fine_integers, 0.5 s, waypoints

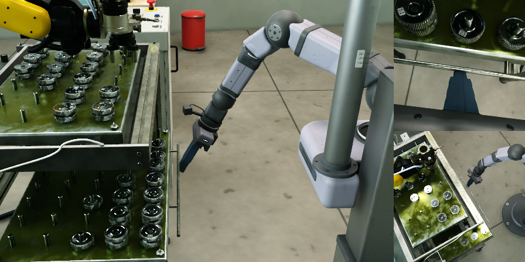R 390 461 669, -1 48 -88, 100 0 -1, 0. Camera -817 461 1452, 88 -4 -47, -4 -100 0
38972,46071,66942,-19400,-19375,-4832,0

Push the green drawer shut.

39299,53728,67294,-19331,-19262,-5073,0
